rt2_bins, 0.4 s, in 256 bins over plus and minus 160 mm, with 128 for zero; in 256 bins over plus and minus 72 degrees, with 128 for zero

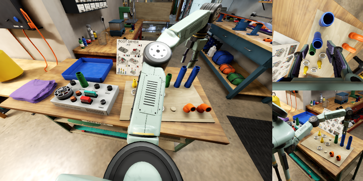R 820 -228 221, 0 0 -100, -88 -47 0, 56. Base. Camera 235 13 519, 69 11 -72, 16 -99 0

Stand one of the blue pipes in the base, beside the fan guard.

0 129 128 78 128 128 128 135 128 128 128
